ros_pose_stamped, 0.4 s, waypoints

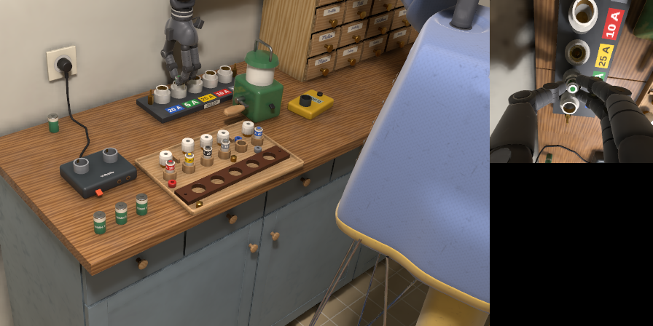R 816 -111 946, 1 1 -100, -98 19 0, 15, tips 0 -20 177, 15 17 178, -15 18 179. Camera -201 1221 1817, 41 -71 -57, -83 -55 9
pose: {position: {x: 0.8164, y: -0.1110, z: 0.9463}, orientation: {x: -0.638, y: 0.770, z: 0.002, w: 0.005}}
gripper: {position: 0.0153}
thumb: {thumb_x: 0.0000, thumb_y: -0.0202, thumb_z: 0.1768}
index: {index_x: 0.0152, index_y: 0.0168, index_z: 0.1780}
middle: {middle_x: -0.0152, middle_y: 0.0182, middle_z: 0.1786}

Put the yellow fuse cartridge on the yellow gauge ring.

pose: {position: {x: 0.8163, y: -0.1110, z: 0.9465}, orientation: {x: -0.638, y: 0.770, z: 0.002, w: 0.005}}
gripper: {position: 0.0283}
thumb: {thumb_x: 0.0000, thumb_y: -0.0262, thumb_z: 0.1768}
index: {index_x: 0.0152, index_y: 0.0238, index_z: 0.1780}
middle: {middle_x: -0.0152, middle_y: 0.0252, middle_z: 0.1786}
